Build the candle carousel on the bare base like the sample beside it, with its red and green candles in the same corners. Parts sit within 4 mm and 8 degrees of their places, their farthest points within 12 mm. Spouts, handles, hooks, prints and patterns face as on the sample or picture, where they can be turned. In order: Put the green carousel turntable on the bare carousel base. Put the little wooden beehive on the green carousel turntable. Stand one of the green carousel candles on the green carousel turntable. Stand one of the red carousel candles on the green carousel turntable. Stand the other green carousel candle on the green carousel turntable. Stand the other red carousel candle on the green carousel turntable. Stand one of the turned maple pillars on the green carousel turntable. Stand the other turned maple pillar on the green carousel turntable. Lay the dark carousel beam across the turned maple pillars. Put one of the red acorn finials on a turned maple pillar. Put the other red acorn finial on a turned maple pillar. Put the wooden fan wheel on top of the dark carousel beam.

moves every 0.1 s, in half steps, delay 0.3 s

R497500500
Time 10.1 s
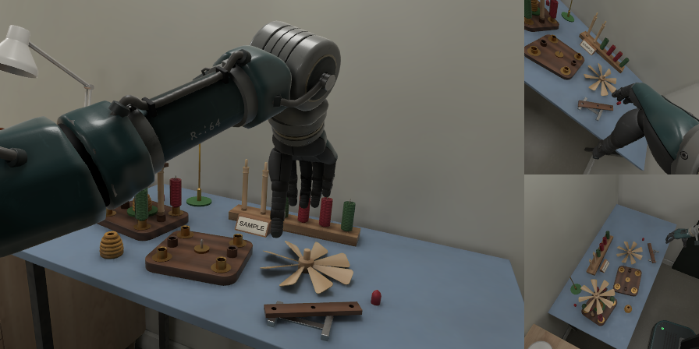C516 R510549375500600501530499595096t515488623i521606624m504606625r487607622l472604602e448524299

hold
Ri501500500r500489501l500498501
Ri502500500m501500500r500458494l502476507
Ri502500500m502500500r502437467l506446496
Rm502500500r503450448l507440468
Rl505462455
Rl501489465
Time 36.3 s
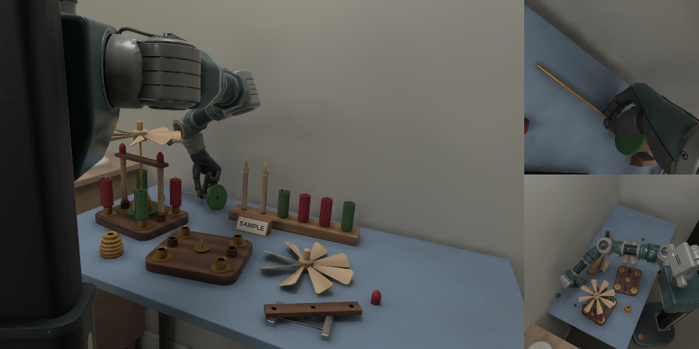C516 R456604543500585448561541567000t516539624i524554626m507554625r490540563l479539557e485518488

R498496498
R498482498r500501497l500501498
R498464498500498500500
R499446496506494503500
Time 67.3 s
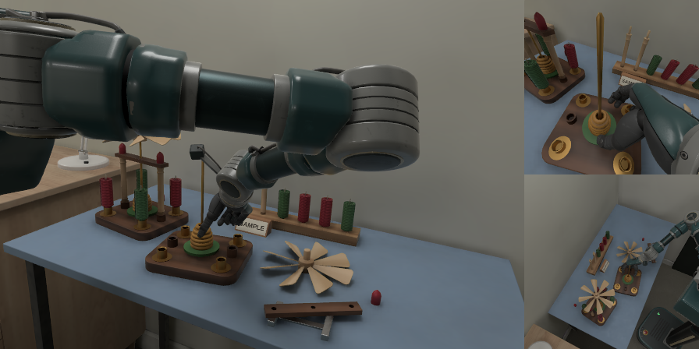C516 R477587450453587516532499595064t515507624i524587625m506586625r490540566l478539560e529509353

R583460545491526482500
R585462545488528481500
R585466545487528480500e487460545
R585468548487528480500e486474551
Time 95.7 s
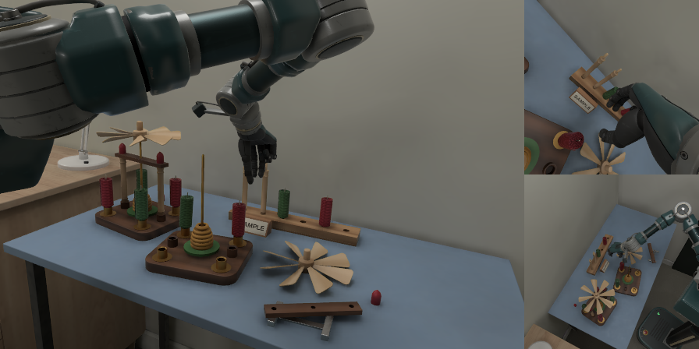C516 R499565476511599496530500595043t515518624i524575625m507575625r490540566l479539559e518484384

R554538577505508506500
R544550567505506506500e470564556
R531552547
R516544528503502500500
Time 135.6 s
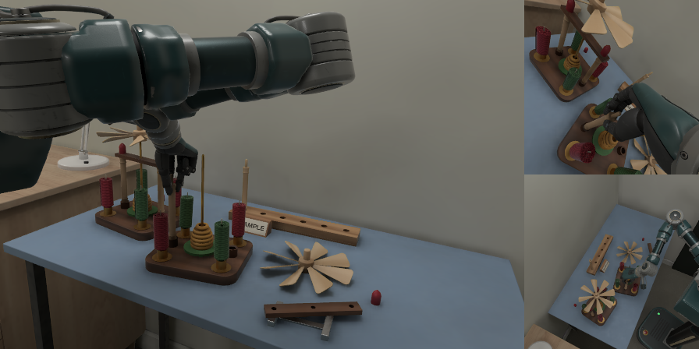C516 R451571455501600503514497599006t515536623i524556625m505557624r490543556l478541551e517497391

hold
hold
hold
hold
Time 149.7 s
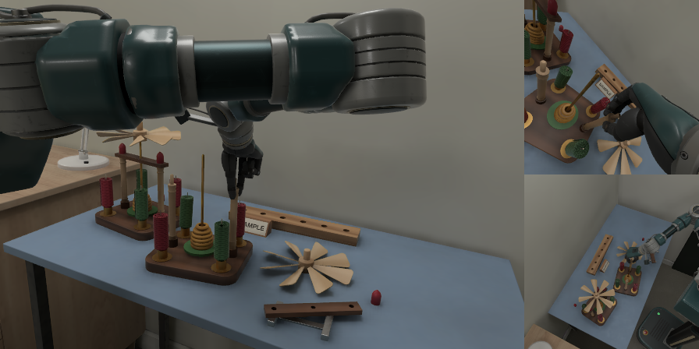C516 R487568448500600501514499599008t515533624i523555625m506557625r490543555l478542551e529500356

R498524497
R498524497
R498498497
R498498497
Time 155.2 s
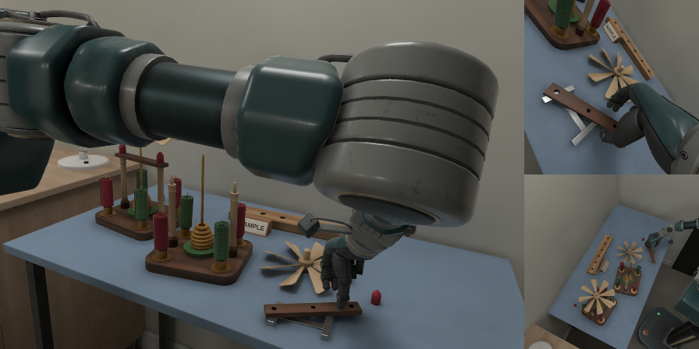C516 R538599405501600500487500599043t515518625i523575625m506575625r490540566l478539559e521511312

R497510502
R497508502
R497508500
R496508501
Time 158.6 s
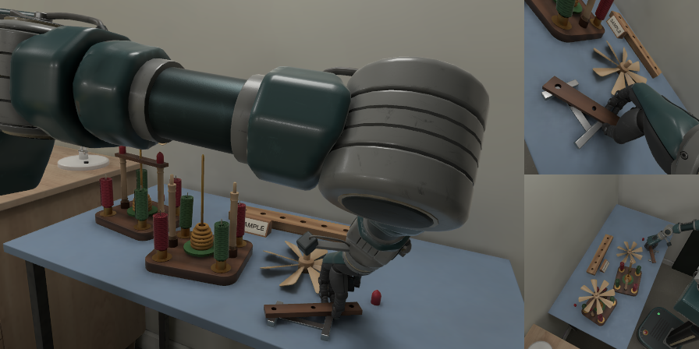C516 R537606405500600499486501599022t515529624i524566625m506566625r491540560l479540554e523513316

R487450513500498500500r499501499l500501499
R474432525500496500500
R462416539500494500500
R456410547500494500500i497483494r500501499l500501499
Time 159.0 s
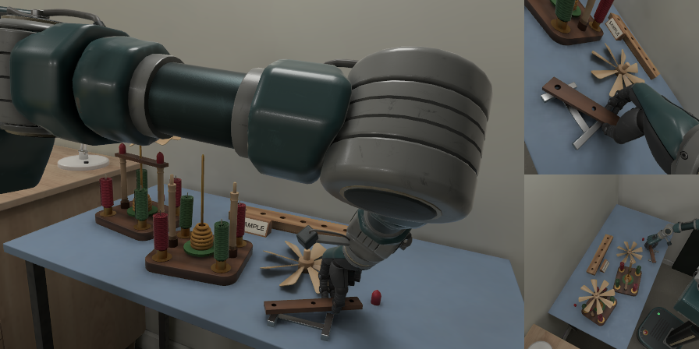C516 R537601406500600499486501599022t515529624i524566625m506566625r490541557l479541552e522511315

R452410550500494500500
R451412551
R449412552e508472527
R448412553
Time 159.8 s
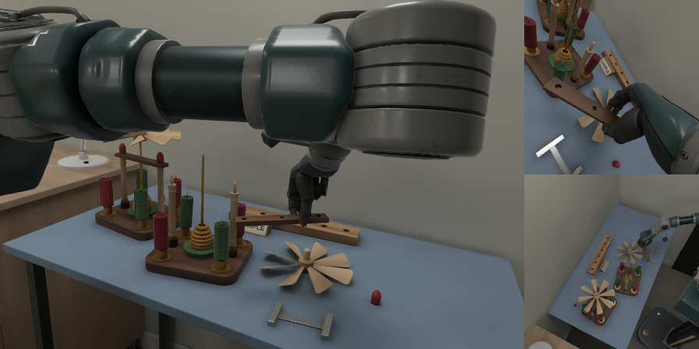C516 R520567425500600499481501598022t515529624i523566625m506566625r490542556l478542551e524503320

R434422551500524500500e506452556
R428426551500526500500e502444562
R420434550501528502500e498444570
R411444549501528502500e493446579
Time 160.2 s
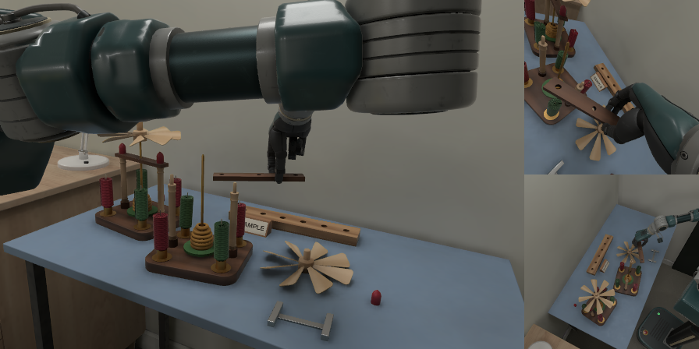C516 R506549437500600500495500600022t515529624i523566625m506566625r490542556l478542551e527493333

R409464543500526500500e489450584
R409492533500520500500e487462581
R423514522501516502500
R452528510
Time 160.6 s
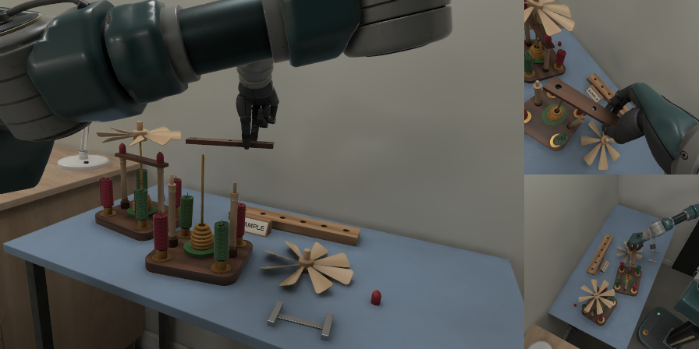C516 R491538446500600500512500599022t515529624i523566625m506566625r490542556l478542551e526484345

R478526502500504500500
R492516499
hold
hold
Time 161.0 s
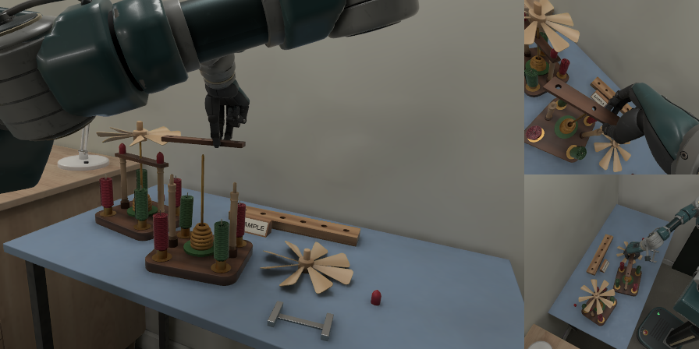C516 R478542449500600500521500598022t515529624i523566625m506566625r490542556l478542551e524479360

hold
R499506498501500502500
R502514499502502503500
R502520499
R499520498501500502500
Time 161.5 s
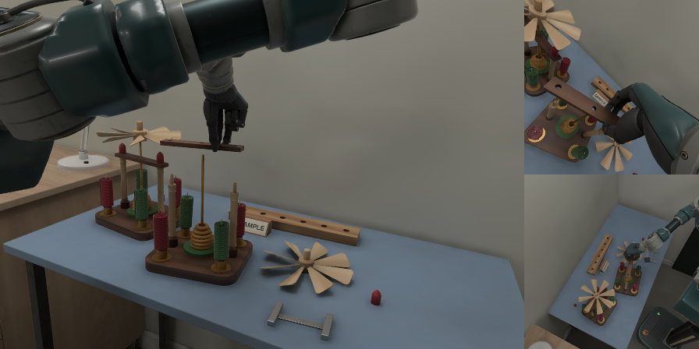C516 R478543449500600500521500598022t515529624i523566625m506566625r490542556l478542551e524480360

R497522500501500502500
R497524500
R497530500
R497536500
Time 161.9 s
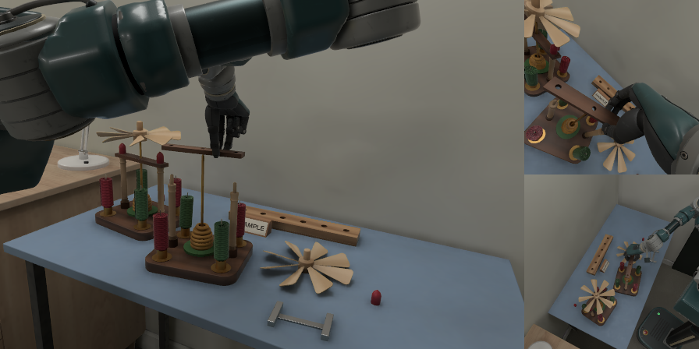C516 R478547449498600501522500598022t515529624i523566625m506566625r490542556l478542551e525483360

R497538500e502518509
R497534500e502512506
R497520500e503508500
hold
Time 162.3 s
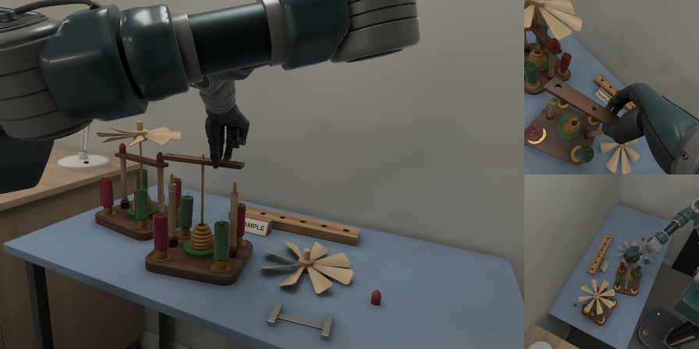C516 R478553449497600501522499598022t515529624i523566625m506566625r490542556l478542551e526486361

hold
hold
R497500500
R496506498
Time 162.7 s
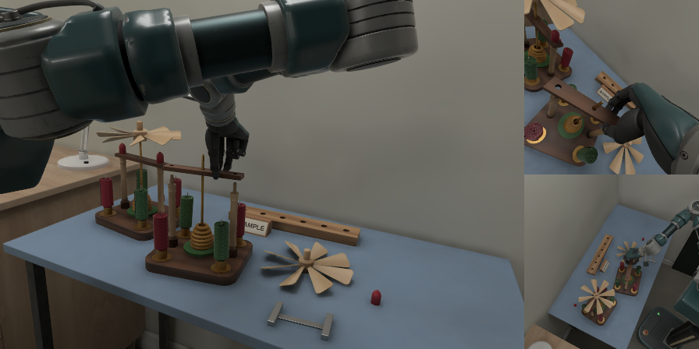C516 R478557449497600501522499598022t515529624i523566625m506566625r490542556l478542551e526488362

R496510498
R497512500
R497510500t503529489m500485494r500501499
R496510501
R496510501
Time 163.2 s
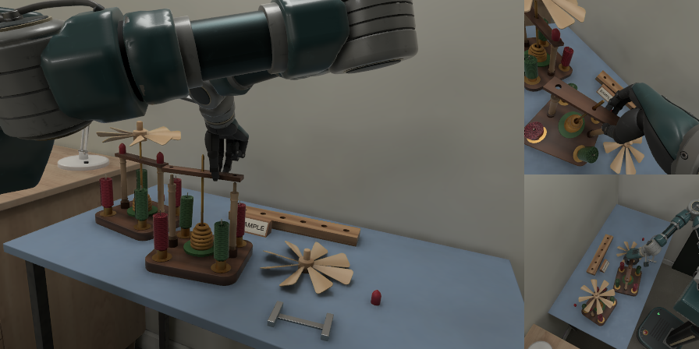C516 R478559449497600501522499598022t515529624i523566625m506566625r490542556l478542551e526489362

R497512500
R497512500
R497512500
R497510500
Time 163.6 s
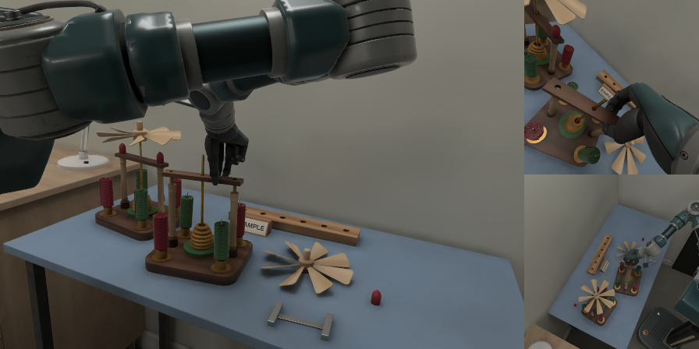C516 R478561449497600501522499598022t514529624i523565625m507566625r490543556l478542551e526490363

R497510500
R497510500
R497512500
R497512500
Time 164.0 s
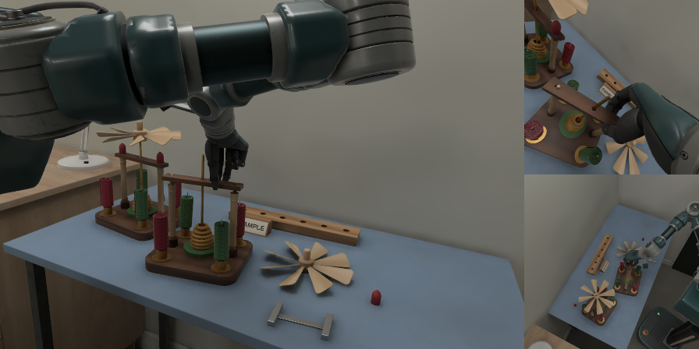C516 R478564449497600501522499598022t514529624i523565625m507566625r490543556l478542551e527492363

R496512498
R497500500
R497498500
hold
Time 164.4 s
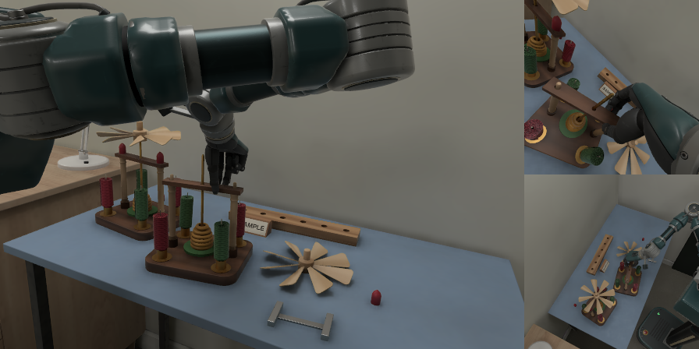C516 R478566449497600502522499598022t514529624i523565625m507566625r490543556l478542551e527493364

hold
hold
hold
Rt503527490i499485495m499487494
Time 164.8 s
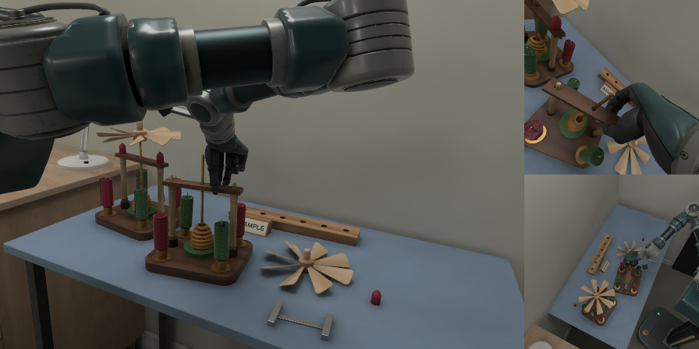C516 R478566449497600501522499598022t514529624i524565625m507566625r490543556l478542551e527493364

R496500498t501512497i499493498m499494498
Rt500499500i499500500m500500501
Rt500499500i499501500m500501500
Rt500499500i500502500m500502500
Rt500499500i500502500m500502500
Rt500497500i500504500m500504500
Rt500490500i500508500m500508500r500498504l501498503
Rt501492500i500506500r500499503l501497504
Rm500504500r500498506l500499504
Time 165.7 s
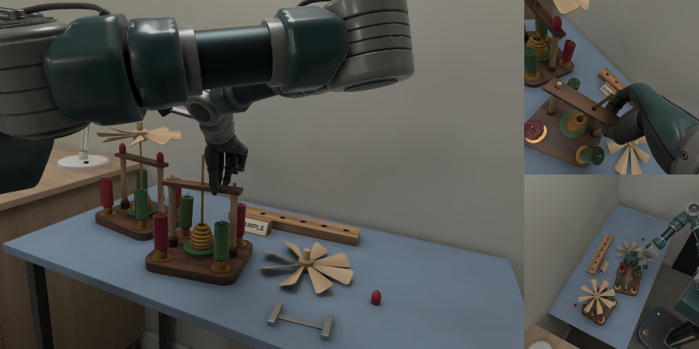C516 R478566449497600501522499598028t514526625i523568625m506568625r490543556l478542551e527493364

Rl500499502
Ri501500500l500500502
Rr500500502
R497484500r500500502l500500502
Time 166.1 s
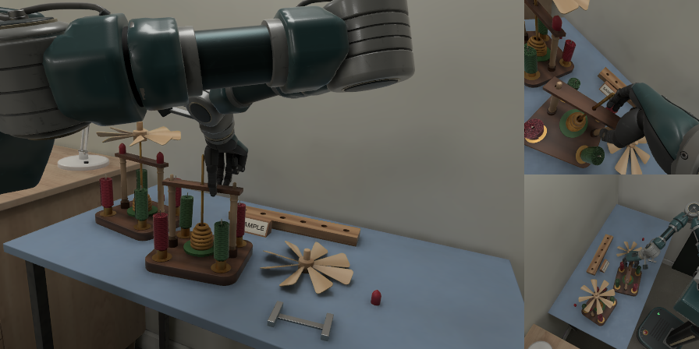C516 R478566449497600501522499598043t515518625i523575625m506576625r490541561l478540555e527493364

R497466500t500501500r500500502
R508446497r500500502l500500502
R523436490r500500502
R553446480e501476433
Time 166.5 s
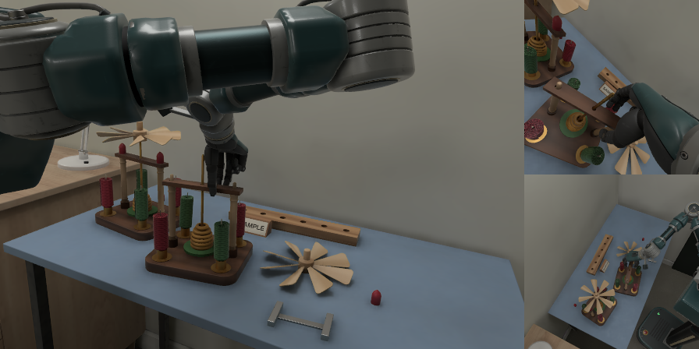C516 R478564449497600501522499598043t515518625i524575625m506576625r490540564l478540557e527492363

R581468468l501500501e503492412
R601496460
R604516458498498501500
R601532460l500499501
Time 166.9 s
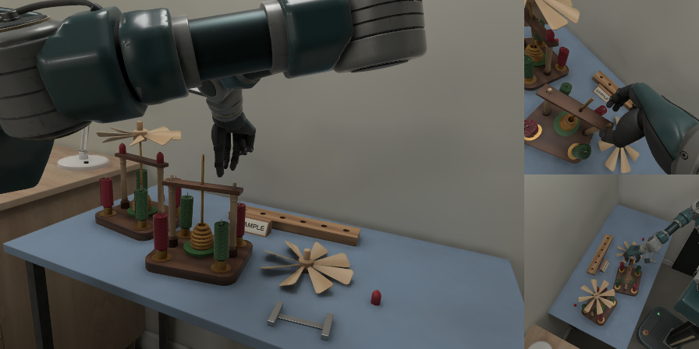C516 R486553446497600501522499598042t515518625i524575625m506576625r490540566l478540559e527487350

R597542463499498498500
R593550463e494526444
R592552462500496497500
R589554461500496497500
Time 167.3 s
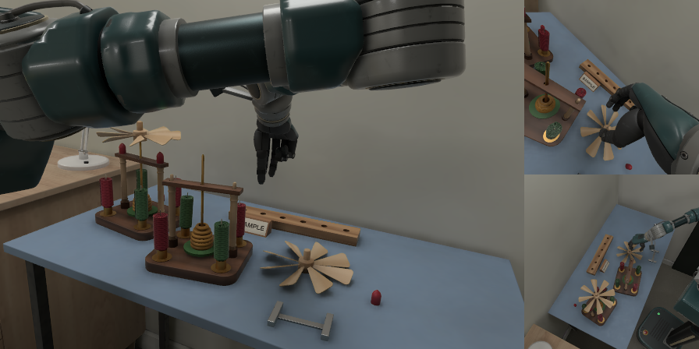C516 R506556439496600501521500598042t515518625i524575625m506576625r490540566l479539559e527492336

R589558461498496497500
R587560463498496497500
R586562464
R584564465500496497500
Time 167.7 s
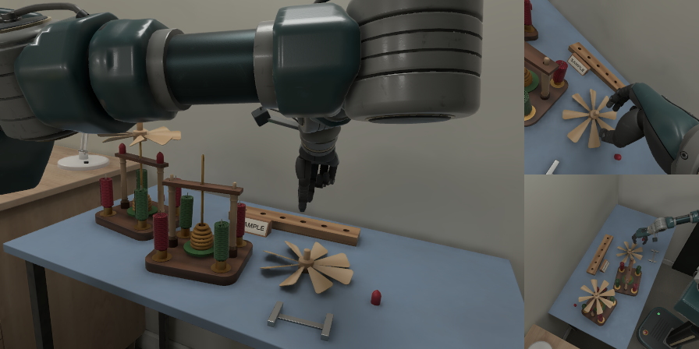C516 R528568430498600501519500598042t515518625i524575625m506576625r490540566l479539560e526500325

R583564466500496497500e503522508
R578564467500496497500e504520512
R570564469
R551556478500498497500
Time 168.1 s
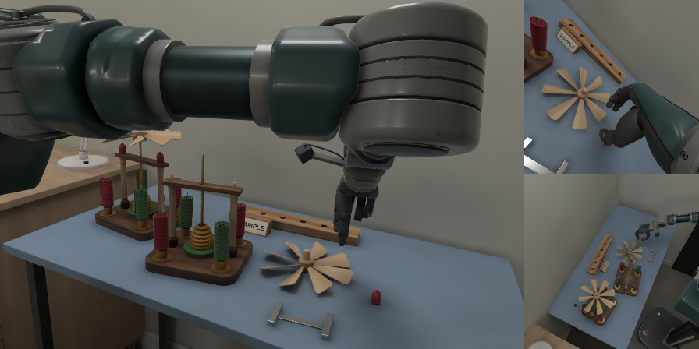C516 R545580424498600500517500599042t515518625i524575625m506576625r490540566l479539560e526504324

R532542486
R512522493499498498500
R500508497
hold
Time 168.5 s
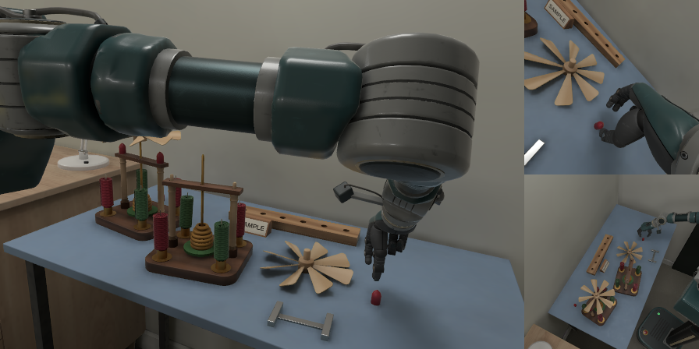C516 R561594418499600500515500599042t515518625i524575625m506576625r490540566l479539560e527510328

R497498500
Rt500501500i500498500m500499500
R496508501502500499500t500505500i500496500m500495500
R494520502t500502500i500499500m500498500
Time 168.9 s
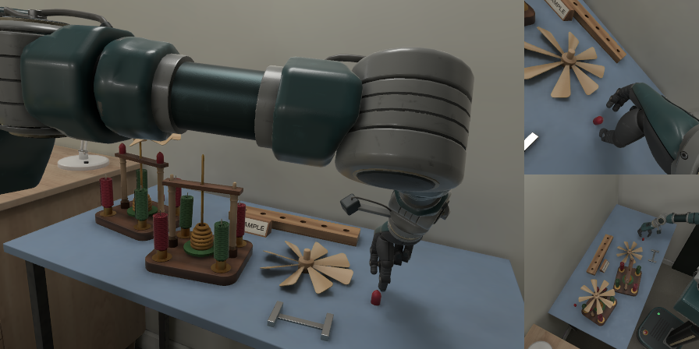C516 R562597417500600499514501599042t515518625i524575625m506576625r490540566l479539560e527510328

R494532502t500509498i499496499m500496499r500500499l500500499
R496538501t500502500i500498500m500498500r499500500
R496536501t500507499i499496499m500496499r500500499
R496530501t500497501i500501501m500500501
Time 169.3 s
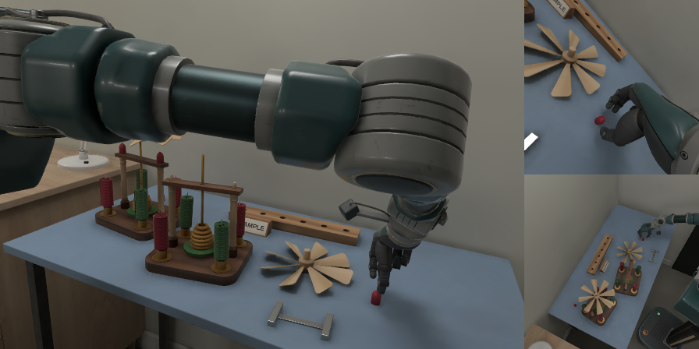C516 R562601418500600500514500599035t515523624i524572625m506572625r490540566l479539560e527512329

R496518501t500498500i500501500r500500501
Rr500500501
hold
hold
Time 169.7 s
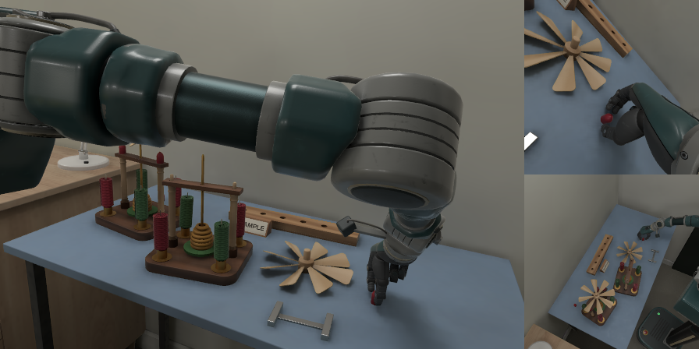C516 R562607418500600500514500599030t515525624i523570625m506570625r490540565l478539559e527515331

Rt500503500i500497500m500495499
Rt500504500i500496500m500494499
Ri500496500
Rt500503500i500496500m500496500
Rt500503500i500496500m500496500
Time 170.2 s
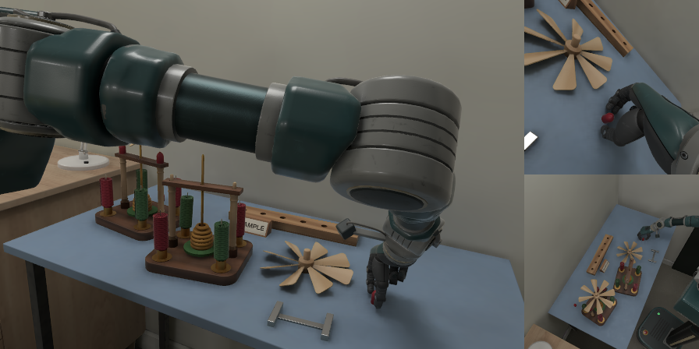C516 R562607418500600500514500599027t515526624i524568625m506567625r490540566l478539559e527516332

Ri500496500m500496500
Rt500503500i500496500m500496500
Rt500503500i500496500m500496500
Rt499503500i500496500m500496500
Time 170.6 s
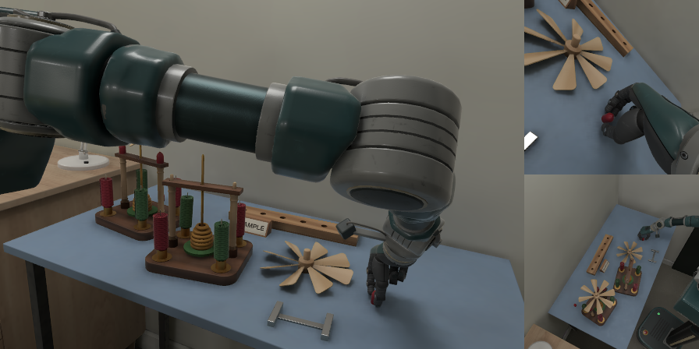C516 R562607418500600500514500599018t515529624i524563625m506562625r490540566l478539559e527516332

Rt499499500i500496500m500500501
Ri500495500m500501500
Rt500503499i500499500m500498499
Rt501509498i499499499m500496498r500500498l501501499
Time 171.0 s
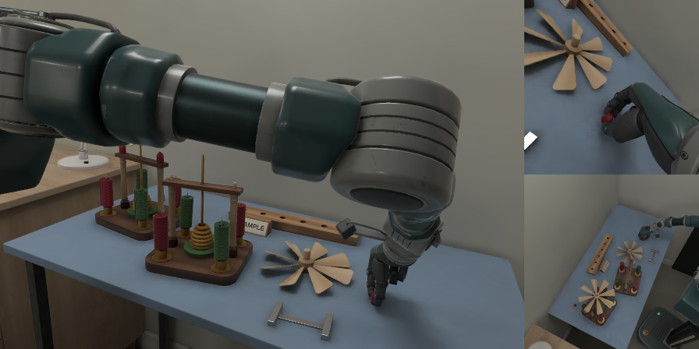C516 R562607418500600500514500599014t515530624i524559625m507559625r490540566l478539559e527516332

Rt501508498i499500499r500500497l501500497
Rt501507499i499498499r500500497l501500497
Rt501507499i500497499r500500497
Ri500496499m499496499r500500497l500500498
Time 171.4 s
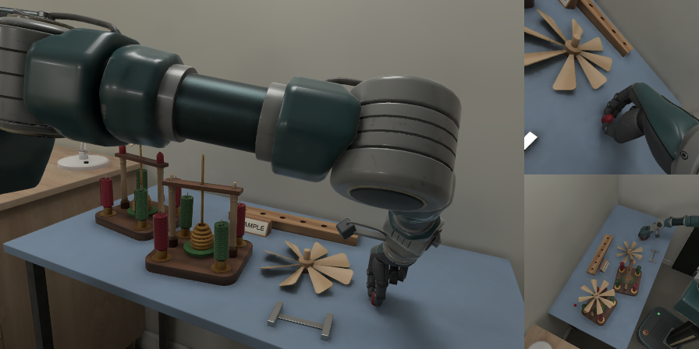C516 R562607418500600500514500599013t515531624i524559625m507558625r490540565l479539558e527516332

Rt501508498r500500497l500500498
Rr500500497l500501498
R496494501m500496498r500500497l501501498
R493478501r500501498l500501498
